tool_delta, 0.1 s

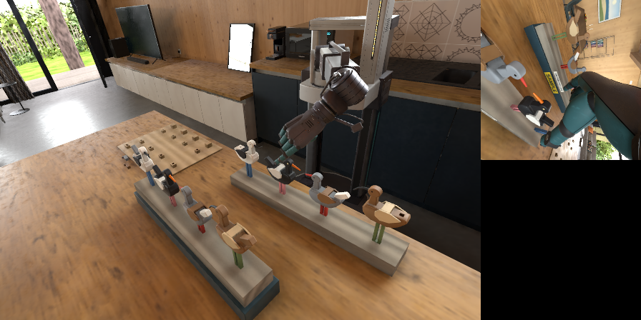R 96 412 646, -39 82 42, -72 1 -69, 65, tips 15 -10 122, 15 103 118, 6 36 88, -9 32 78, -19 32 70. Base. Camera 1541, -6 54 84, 99 11 0

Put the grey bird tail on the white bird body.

R491498498497503496492t500507500i500494502m500500499r500500499l501501500 B500500500
